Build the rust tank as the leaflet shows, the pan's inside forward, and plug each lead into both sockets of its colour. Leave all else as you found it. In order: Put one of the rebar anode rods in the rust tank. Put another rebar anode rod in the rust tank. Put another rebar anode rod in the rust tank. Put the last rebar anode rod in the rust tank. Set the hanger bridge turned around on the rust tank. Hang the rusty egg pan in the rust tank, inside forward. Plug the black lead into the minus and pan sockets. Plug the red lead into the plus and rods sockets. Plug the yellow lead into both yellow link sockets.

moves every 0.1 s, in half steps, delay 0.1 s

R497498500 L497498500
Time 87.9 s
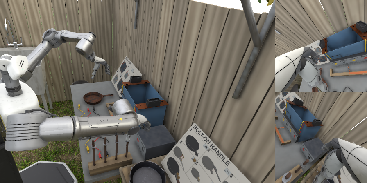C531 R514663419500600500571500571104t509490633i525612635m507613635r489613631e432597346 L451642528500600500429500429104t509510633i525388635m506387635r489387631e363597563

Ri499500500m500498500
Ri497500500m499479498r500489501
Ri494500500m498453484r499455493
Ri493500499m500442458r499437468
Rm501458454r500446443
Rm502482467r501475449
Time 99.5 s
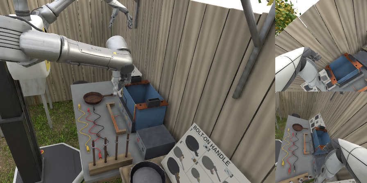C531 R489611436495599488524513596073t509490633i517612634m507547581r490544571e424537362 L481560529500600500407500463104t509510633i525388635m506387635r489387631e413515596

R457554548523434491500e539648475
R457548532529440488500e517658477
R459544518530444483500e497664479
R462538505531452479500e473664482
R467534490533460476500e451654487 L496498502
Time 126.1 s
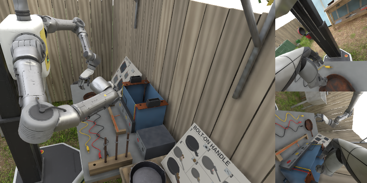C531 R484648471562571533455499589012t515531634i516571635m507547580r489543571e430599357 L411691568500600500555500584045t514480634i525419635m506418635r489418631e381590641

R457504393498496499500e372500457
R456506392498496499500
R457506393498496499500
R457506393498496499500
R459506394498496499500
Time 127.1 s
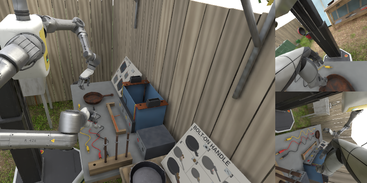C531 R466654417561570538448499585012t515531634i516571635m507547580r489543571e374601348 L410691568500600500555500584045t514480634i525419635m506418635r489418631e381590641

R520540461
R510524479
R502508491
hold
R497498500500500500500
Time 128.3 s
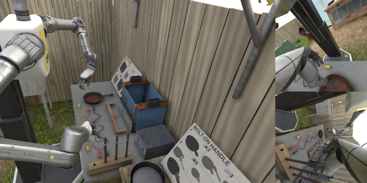C531 R470663408560571537447500585012t515531634i516571635m507547580r489543571e376605349 L411691568500600500555500584045t514480634i525419635m506418635r489418631e381590641

hold
hold
R505508507
R512518513
R518524516
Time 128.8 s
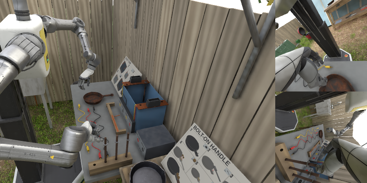C531 R470664409560571537447500585012t515531634i516571635m507547580r489543571e377606349 L411691568500600500555500584045t514480634i525419635m506418635r489418631e381590641

R520526517
R517522517
R512518513
R506510508
hold
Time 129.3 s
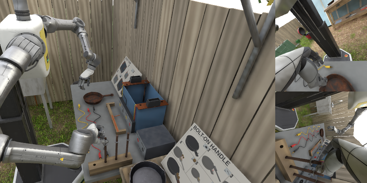C531 R475671413560571538447500585012t515531634i516571635m507547580r489543571e383611350 L411691568500600500555500584045t514480634i525419635m506418635r489418631e381590641

hold
hold
Rt500503500i500497500
Rt501505500i501495500
hold
Rt501504500i501495500
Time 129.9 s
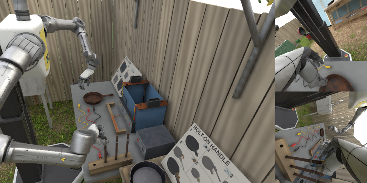C531 R476671413560571537447500585007t516534634i517567636m507547580r489543571e383612351 L411691568500600500555500584045t514480634i525419635m506418635r489418631e381590641

Rt501504500i500495500
Ri500495500
Rt500504500i500495500
Rt500507498i501492497
Rt502522491i504478490m500500497r500500497
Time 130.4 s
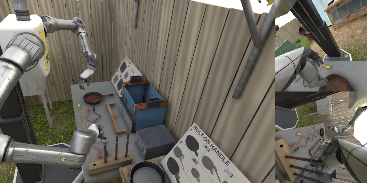C531 R476671413560571537447500585001t516537635i517562636m507547580r489543571e383612351 L411691568500600500555500584045t514480634i525419635m506418635r489418631e381590641

Rt504535482i507467481
Rt505538480i508465479m500500496r500500497e498516506
Rt505537481i508465480m500500497r500500497e489540517
Rt504533484i507467482m500500497r500500497e485558527
Rt502526489i505474487m500500497r500500497e486562532
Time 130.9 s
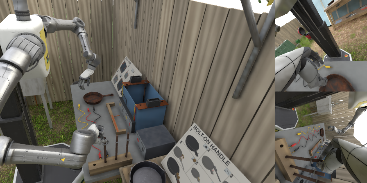C531 R476671413560571538447500585000t517540633i517560635m507547576r490543567e382616352 L411691568500600500555500584045t514480634i525419635m506418635r489418631e381590641

R496496502t501518493i503481492m500500497r500500497e491548526
R496494502t502520492i504480491m500500497r500501497e498522512
R499486502t501519493i503481492m500500497r500501497e503500500
R499476502t501517494i503483493m500500497r500501497e505490494
R497462500t502519493i500482492m500500497r500501498
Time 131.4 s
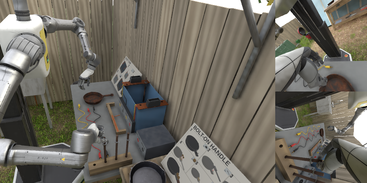C531 R476670413560571537447500585000t517540634i518560635m507548571r489544562e379625357 L411691568500600500555500584045t514480634i525419635m506418635r489418631e381590641

R496444502t501512495i502488495m500500497
R496426505t501515494i502486494m500501498r499502499
R499412510t499494503i499507503m500499511r500498511
R503404521t499498503i499504503r500498511
R505422525t500500502i500501502
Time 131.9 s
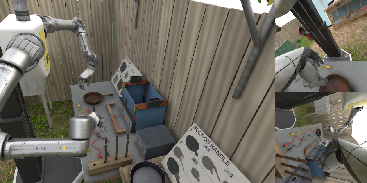C531 R476652414560571537448500585000t517543633i518557634m507547574r489544566e381617353 L410691568500600500555500584045t514480634i525419635m506418635r489418631e381590641

R503460518t500504500i500497500
Rt501515495i502486495m500500499r500500499
R497498500t503529487i505472486m500500497r500500497
R497498500500500500500t503528487i505472486m500500496r500500497
Rt504518492i504481492m500500496r500500497
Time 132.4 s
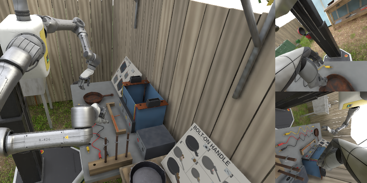C531 R477645417560571537447500585000t518546634i518556635m507547578r489543569e383612351 L411691568500600500555500584045t514480634i525419635m506418635r489418631e381590641

R496500502t503513494i503486494r500500498
R493510496t501505497i502494497m500500501r500500499
R488522490t499491499i500508500m500500504r500500503
R482532484t497483500i496516501m500500505r500500504
R480538480i497516501
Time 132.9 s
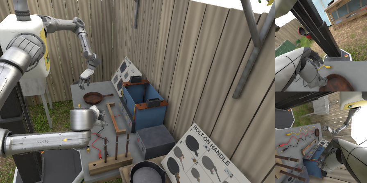C531 R476648416560571537447500585000t517542633i519559635m507547578r489543569e382613351 L411691568500600500555500584045t514480634i525419635m506418635r489418631e381590641

R480540480r500500502
R481540482
R481540482t500500501
R480538483t500501500
R482532484
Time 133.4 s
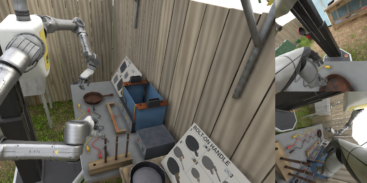C531 R471659411560571537447500585015t515529634i517573636m507547580r489543572e375617353 L411691568500600500555500584045t514480634i525419635m506418635r489418631e381590641

R486524488t500501500
R491512495
hold
hold
R499500502
R506508505
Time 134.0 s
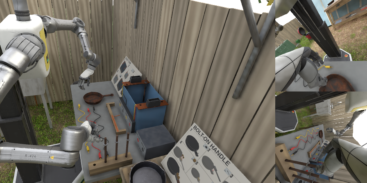C531 R469664409560571537447500585014t515530634i517573636m507547580r489543572e372619354 L411691568500600500555500584045t514480634i525419635m506418635r489418631e381590641

R513516509t500501500
R521524512
R522526514
R520526514
R515520510
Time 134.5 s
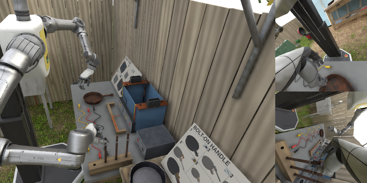C531 R474670411560571537447500585013t515531634i517573636m507547580r489543572e377623356 L411691568500600500555500584045t514480634i525419635m506418635r489418631e381590641

R508510506
hold
hold
hold
Rt500503500i500497500
Rt501504500i500495500
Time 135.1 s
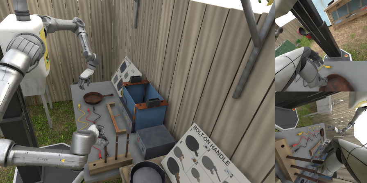C531 R476672412560571537447500585013t515531634i517573636m507547580r489543572e380625357 L411691568500600500555500584045t514480634i525419635m506418635r489418631e381590641

hold
Rt500504500i500495500
Rt501503500i501495500
R497498500t501503500i501495500
Rt501504500i501495500
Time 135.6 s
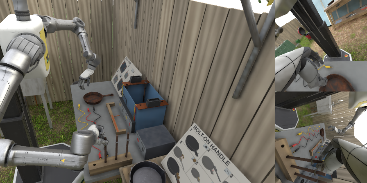C531 R476672412560571537447500585003t516537634i517565636m507547580r489543572e380625357 L411691568500600500555500584045t514480634i525419635m506418635r489418631e381590641

Ri500495500
Rt500500499i500498499
Rt503514495i503484493m500500498r500500498
Rt506529487i506471485m500500496r500500497
Rt508538481i507463478r500500497
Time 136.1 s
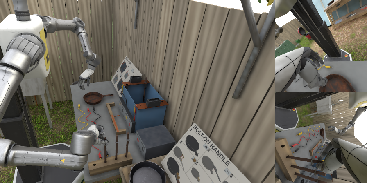C531 R476672412560571537447500585000t517538634i518561635m507547579r489543571e380625357 L411691568500600500555500584045t514480634i525419635m506418635r489418631e381590641

R497496500i507465480m500500497r500500497
R497494500m500500497r500500497
R497486500t505537481i508464480m500500497r500500497
R496476502t505537481m500500497r500500497
R497462503t505537481i508464479m500500497r500501497
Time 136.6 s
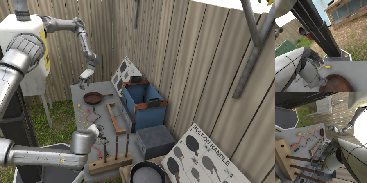C531 R476670412560571537447500585000t517539633i517560635m507547574r489543566e380624356 L411691568500600500555500584045t514480634i525419635m506418635r489418631e381590641

R499444502t505537481m500500497r500501497
R499424504t505537481m500500497r500501497e507472485
R500410513t505537481m500500497r500501498
R502404523t505537481m500501498r500501498
R506402534t505537481m500501498r500502499
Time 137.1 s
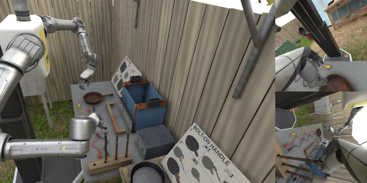C531 R476653414560571537447500585000t517539633i517560635m507547569r489545561e381617353 L411691568500600500555500584045t514480634i525419635m506418635r489418631e381591641

R511404546t504537481
R515408560t504537481
R517412570t504537481
R519418576t504537481
R519422579t504537481
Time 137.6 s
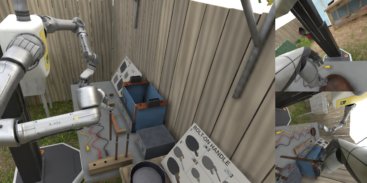C531 R480629428560571536448500585000t517539633i517560635m507548568r489547560e392605348 L411691568500600500555500584045t514480634i525419635m506418635r489418631e381591641

R521424583503500500500t504537481
R525426584t504537481
R531430584t504537481
R537436584t504537481
R545444583t504537481e599438534
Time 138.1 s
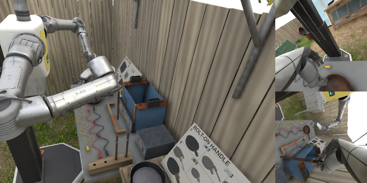C531 R488611450559572537448500585000t517539633i517560635m507548568r489547560e415589349 L411691568500600500555500584045t514480634i525419635m506418635r489418631e381590641

R552456578t504537481e594440538
R557466569t504537481e587456542
R560474562504500498500t504537481
R570480562t504537481
R579488567t504537481
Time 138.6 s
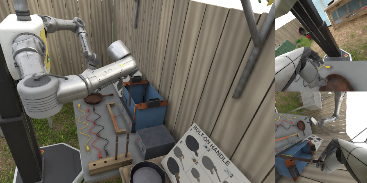C531 R504601469559572537448499585000t517539633i517560635m507548568r489547560e439575360 L411691568500600500555500584045t514480634i525419635m506418635r489418631e381590641

R585492572t504537481
R588494572t504537481
R587496571t504537481
R587496568t504537481
R587498568500500497500t504537480
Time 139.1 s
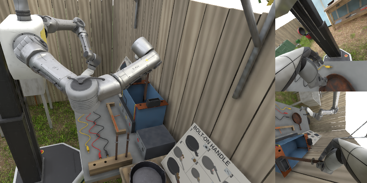C531 R527600487559571538447498585000t517539633i517560635m507548568r489547560e463585380 L411691568500600500555500584045t514480634i525419635m506418635r489418631e381590641

R587502568t504537480
R582510564t504537481
R576518559t504537481
R562530550t504537481
R547538540t504537481
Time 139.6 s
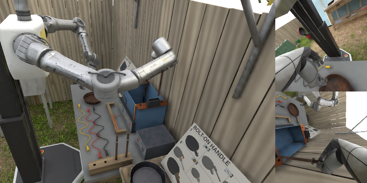C531 R550603503559571538447498585000t517540633i517560635m507548568r489547560e478589404 L411691568500600500555500584045t514480634i525419635m506418635r489418631e381590641

R532544527t504537481
R521544518t504537481
R511538509t504537481
R505526504t504537481
R499514502t503537481
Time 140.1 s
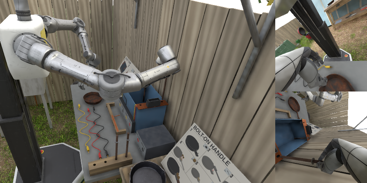C531 R557614508559571538447498585000t517540633i517560635m507548568r489547560e481594414 L411691568500600500555500584045t514480634i525419635m506418635r489418631e381590641

R497506500t503537481
Rt503537481
Rt503537481
Rt503537481
Rt503537481
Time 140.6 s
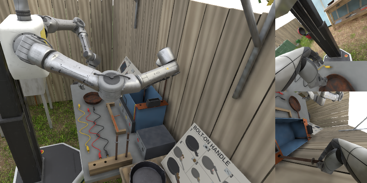C531 R558616509560571538447499585000t517540633i517560635m507548568r489547560e481595414 L411691568500600500555500584045t514480634i525419635m506418635r489418631e381590641

Rt503537481
Rt503537481
R496496499t503537481
R494496498t503537481
Rt503537481
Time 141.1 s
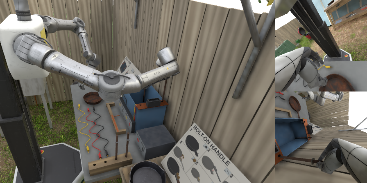C531 R558616509560571538447499585000t517540633i517560635m507548568r489547560e481595414 L411691568500600500555500584045t514480634i525419635m506418635r489418631e381590641

Rt503537481
Rt503537481
Rt503537481
R496498499t503537481
R493502499t503537481
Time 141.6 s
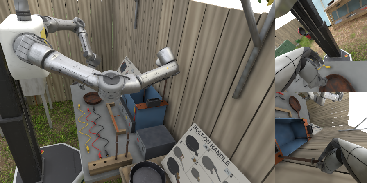C531 R557616508560571538447499585000t517540633i517560635m507548568r489547560e481595414 L411691568500600500555500584045t514480634i525419635m506418635r489418631e381590641

R493504499t503537481
R494506500t503537481
R496508499t503537481
R496508499t503537481
R496504499t503537481
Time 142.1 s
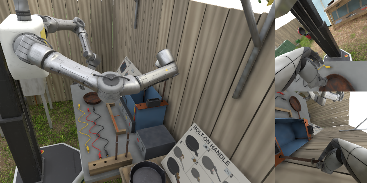C531 R557618508560571538447499585000t517540633i517560635m507548568r489547560e480596414 L411691568500600500555500584045t514480634i525419635m506418635r489418631e381590641

Rt503537481
Rt503537481
Rt503537481
Rt503537481
R497506500t503537481
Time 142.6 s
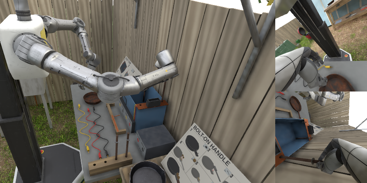C531 R557619508560571538447499585000t517540633i517560635m507548568r489547560e480597414 L411691568500600500555500584045t514480634i525419635m506418635r489418631e381590641

R498522499t503537481
R498546499t503537481
R498570499t502537481
R497590497t502537481
R498598496502500501500t502537481
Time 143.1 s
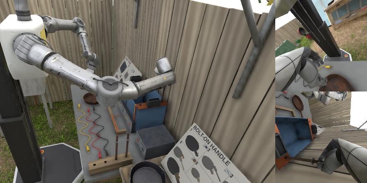C531 R557631508559571538447499585000t517540633i517560635m507548568r489547560e479602414 L411691568500600500555500584045t514480634i525419635m506418635r489418631e381590641

R497602497t502537481
R498602499t502537481
R497590497t502537481
R497572497t502537481
R498552499t502537481
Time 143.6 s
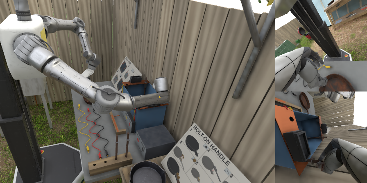C531 R557657508559571539447497585000t517540633i517560635m507548568r489547560e475616418 L411691568500600500555500584045t514480634i525419635m506418635r489418631e381590641

R496536499t502537481
R496520499t502537481
R497506497t502537481
Rt502537481
Rt502537481
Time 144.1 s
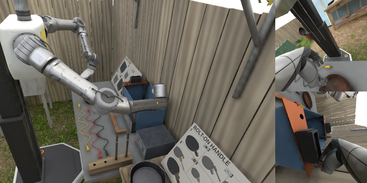C531 R557665508559571539447498585000t517540633i517560635m507548568r489547560e473621421 L411691568500600500555500584045t514480634i525419635m506418635r489418631e381590641

Rt502537481
Rt500520493i503480492
Rt500499500i500499500
R497494500i500501500
hold
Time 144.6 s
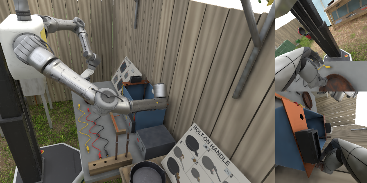C531 R557665508559571538447498585001t516538634i517562636m507548568r489547560e473621421 L411691568500600500555500584045t514480634i525419635m506418635r489418631e381590641

R494486498t500500499i500500499
R490474497i500501500
R482454493t499496500i499505500m500500501e501488483
R472432487t499493501i499509500m500500502r500498505
R458426472i499507500m500499508r500497507
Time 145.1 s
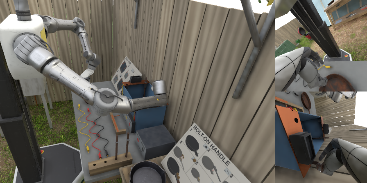C531 R555658507559571538447498585006t516535633i517565635m507548568r489547561e473619418 L411691568500600500555500584045t514480634i525419635m506418635r489418631e381590641

R444436452t500497501m500499505r500497507
R432458435m500497505r500499506
R426482424m500499504
R423498421
R424504420r500500501
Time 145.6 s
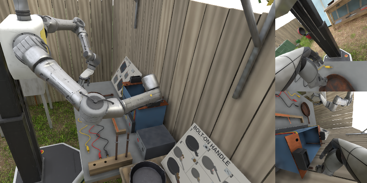C531 R539646492560571538448498585012t515530635i516571636m507546577r489544570e466612395 L410691568500600500555500584045t514480634i525419635m506418635r489418631e381590641

R425504421m499500502
R425504421499500502500m499501502
R424504420
R424504420500498500500m500501502
R424504420500498500500e421484433
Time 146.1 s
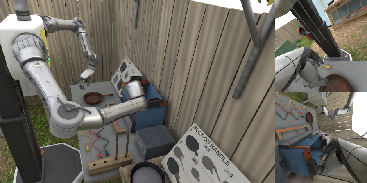C531 R519647471560571537448499585012t515531635i516571636m507547579r489543571e448608372 L411691568500600500555500584045t514480634i525419635m506418635r489418631e381590641

R425506418e418480439
R425506418e414472440
R424504420498500499500e412470446
R423504421e407476452
R424504420
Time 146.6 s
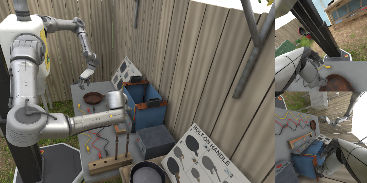C531 R500648450560571538447500585012t515531635i516571636m507547580r489543571e425601355 L411691568500600500555500584045t514480634i525419635m506418635r489418631e381590641

R425506418
R425508418
R436516417
R453530416497500500500
R478546421
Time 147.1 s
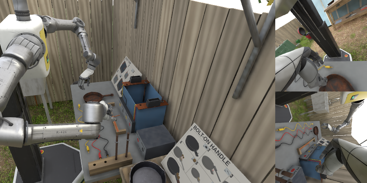C531 R481651429560571538447500585012t515531635i516571636m507547580r489543571e398597347 L410691568500600500555500584045t514480634i525419635m506418635r489418631e381590641

R501556430
R516552448
R517540465
R510524479
hold
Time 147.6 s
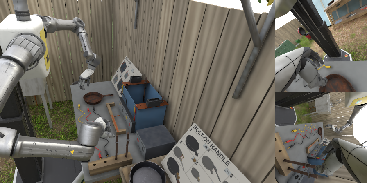C531 R483663414560571537447500585012t515531635i516571636m507547580r489543571e392603348 L411691568500600500555500584045t514480634i525419635m506418635r489418631e381590641

hold
hold
hold
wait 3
R499500502
hold
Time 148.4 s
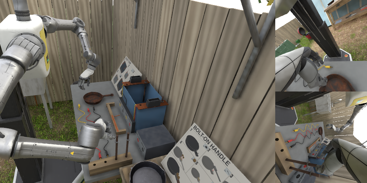C531 R483664414560571537447500585012t515531635i516571636m507547580r489543571e392604348 L411691568500600500555500584045t514480634i525419635m506418635r489418631e381590641

R499498502
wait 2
R505506507
R511516512
R518522516
R521524518
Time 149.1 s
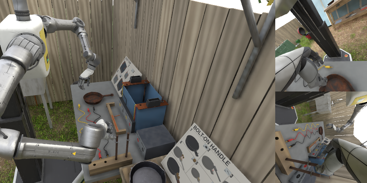C531 R485666415560571537447500585012t515531635i516571636m507547580r489543571e394605349 L410691568500600500555500584045t514480634i525419635m506418635r489418631e381590641

R518522516
R514518512
R505508507
R500500503
hold
